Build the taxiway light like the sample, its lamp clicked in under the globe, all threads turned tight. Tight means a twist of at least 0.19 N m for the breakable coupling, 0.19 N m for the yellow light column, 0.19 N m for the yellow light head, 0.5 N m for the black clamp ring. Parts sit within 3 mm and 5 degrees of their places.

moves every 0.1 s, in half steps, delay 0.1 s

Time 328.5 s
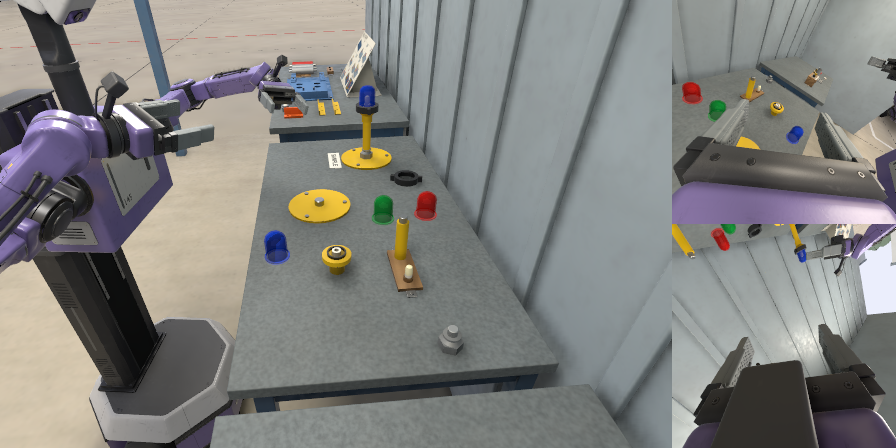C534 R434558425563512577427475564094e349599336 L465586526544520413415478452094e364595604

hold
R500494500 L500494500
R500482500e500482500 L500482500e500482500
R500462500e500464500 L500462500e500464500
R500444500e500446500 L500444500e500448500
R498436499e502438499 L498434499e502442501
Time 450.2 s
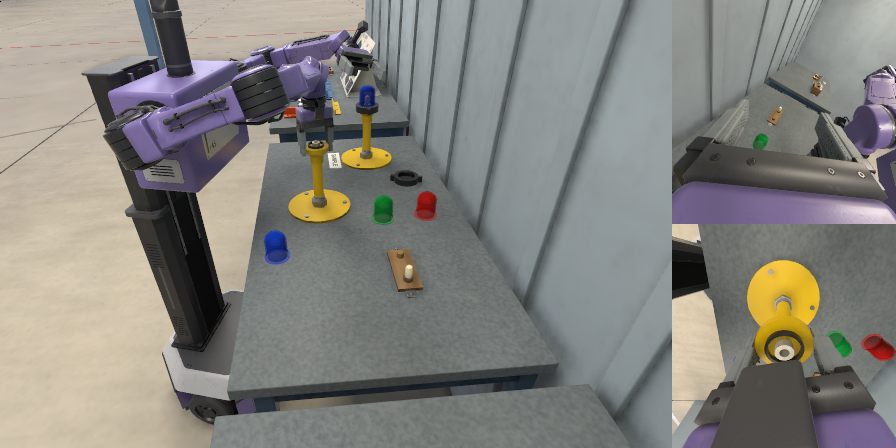C534 R482617521500600500596500530072e462551440 L521568544532520407409478464094e432575636

R499500502500634500500
R499500502500634500500e474446522
R499500502500632500500
R499500502500632500500e468446529
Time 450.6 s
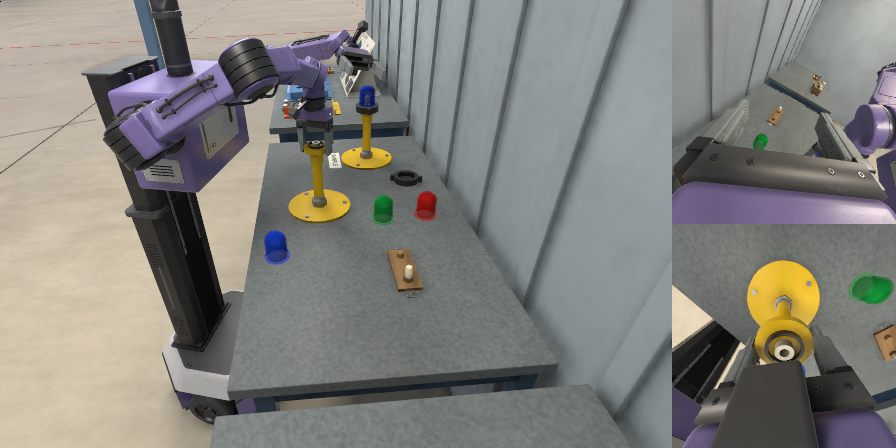C534 R482617521500600500587500451072e458541443 L520568544532520407409478464094e432575636

R499500502500634500500
R501500502500634500500e462450536
R502500501500634500500
R502500501500634500500e459458539
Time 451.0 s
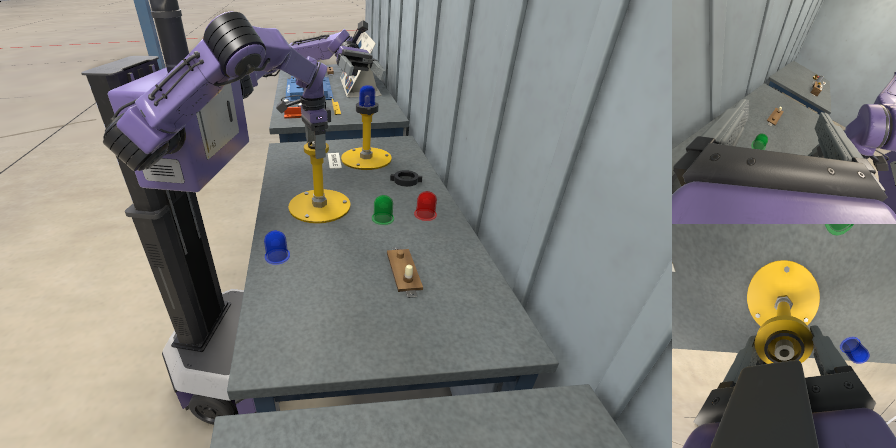C534 R482617521500600500525500403072e451531449 L520568545532520407409478464094e432575636

R502498501500634500500
R502498501500634500500e456464542
R502498501501634498500e470476529
R502498501499634498500e484490512
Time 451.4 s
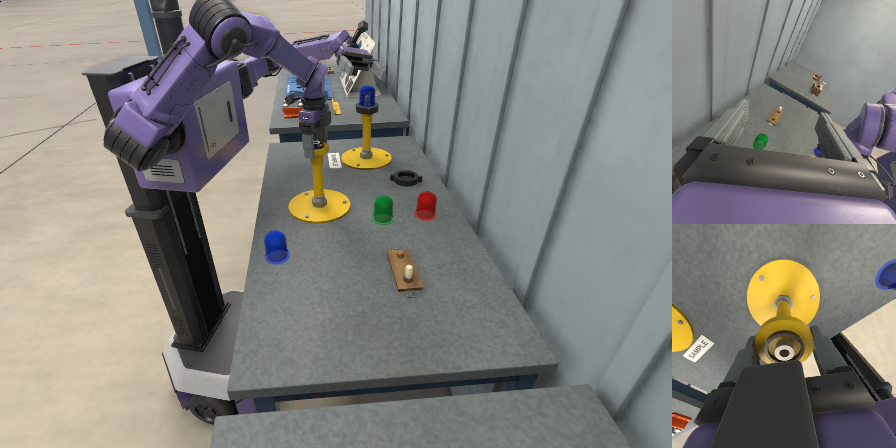C534 R482617521499600500447500415072e444524456 L521568545532520407409478464094e432575636

R502498499499626498500e495496505
R502498499500588500500
R501498498501546498500
hold
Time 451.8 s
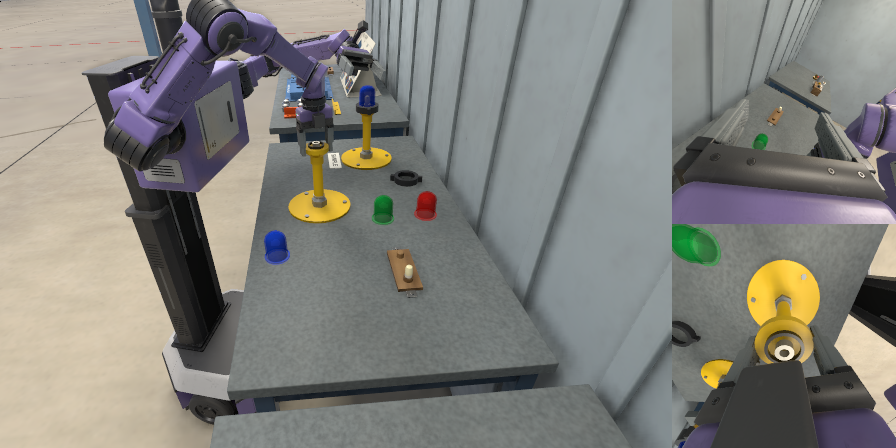C534 R482617521500600500406500465072e442523458 L521568545532520407409478464094e432575636

hold
hold
R501498498500502500518
hold
hold
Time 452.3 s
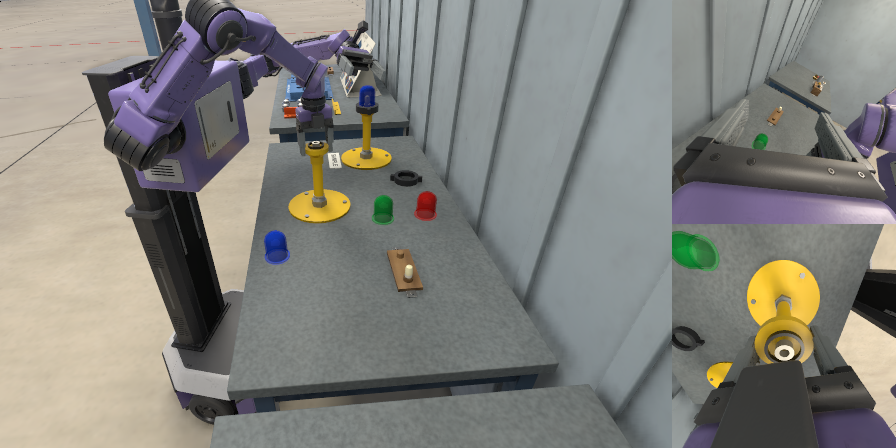C534 R482617521500600500405500468074e442523458 L521568545532520407409478464094e432575636

R500500500
hold
hold
hold
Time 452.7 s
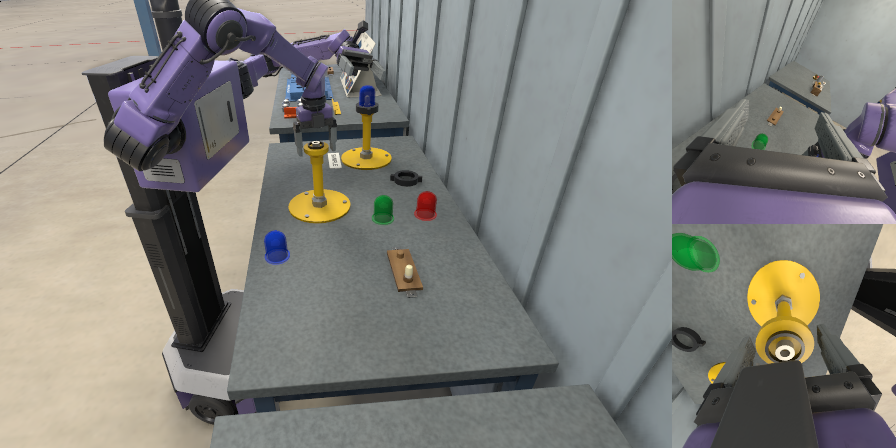C534 R482617521500600500405500469090e442523458 L521568545532520407409478464094e432575636

R500496500500492500500
R500492500500482500500
R500482500500462500500
R498474499500446500500e514508471
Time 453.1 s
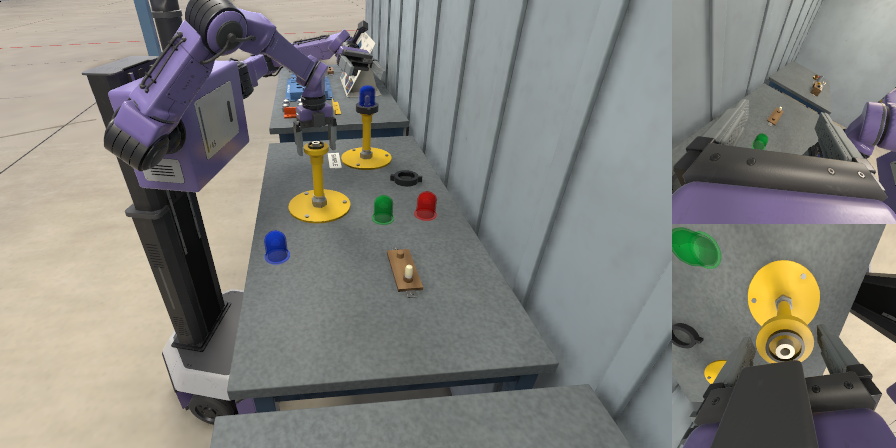C534 R482616521500600500407500463090e442523458 L521568545532520407409478464094e432575636

R498464499500424500500e520512462
R501456498500410500460e523516459
R503446497501402498460e521514460
R505438489499408498460e515510456
